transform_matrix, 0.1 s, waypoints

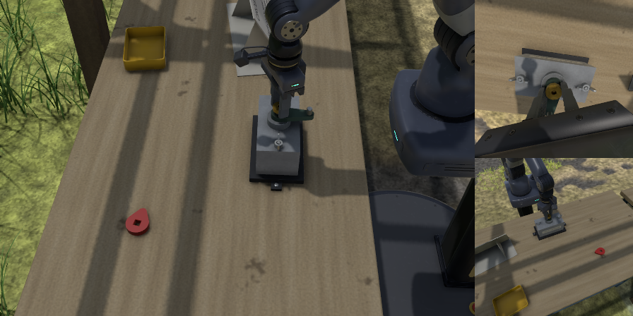R 439 90 138, 1 -1 -100, 42 -91 1, 29. Base. Camera 471 964 958, 5 -66 -75, -100 -6 -1
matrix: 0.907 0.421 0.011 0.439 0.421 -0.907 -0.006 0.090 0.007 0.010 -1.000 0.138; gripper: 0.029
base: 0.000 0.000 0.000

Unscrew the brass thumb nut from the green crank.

matrix: 0.521 0.854 0.008 0.438 0.854 -0.521 0.000 0.090 0.004 0.007 -1.000 0.138; gripper: 0.000
base: 0.000 0.000 0.001
